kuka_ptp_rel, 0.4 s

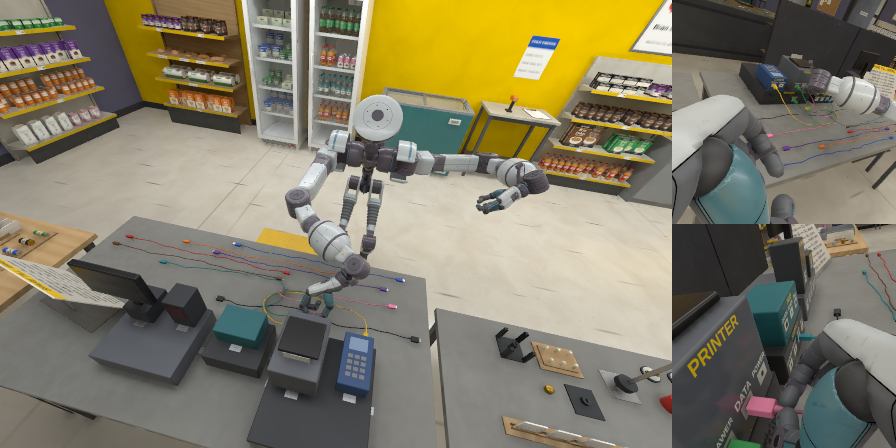R joints 118 13 -83 64 27 -100 152, 1031 -83 112, 67 -3 -74, -4 -100 1, 0, tips 24 48 134, 28 68 135, 9 54 88. L joints 123 111 -69 107 148 -78 3, 441 521 346, -20 -73 -65, -97 26 1, 10, tips 24 -36 133, 26 -80 135, 9 -55 93. Torso joints 292. Base. Camera 1491 18 1013, -74 -9 -67, -20 98 9

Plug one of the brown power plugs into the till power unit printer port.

R: PTP_REL {A1 0.63, A2 -0.73, A3 -1.00, A4 -1.97, A5 0.88, A6 1.27, A7 -0.11}
R: SET_thumb({thumb_x -0.3, thumb_y 1.1, thumb_z -0.3})
R: SET_index({index_x 0.2, index_y 0.4, index_z 0.4})
L: PTP_REL {A1 -0.03, A2 -0.12, A3 0.01, A4 -0.11, A5 -0.03, A6 -0.01, A7 0.03}
L: GRIP(10.2)
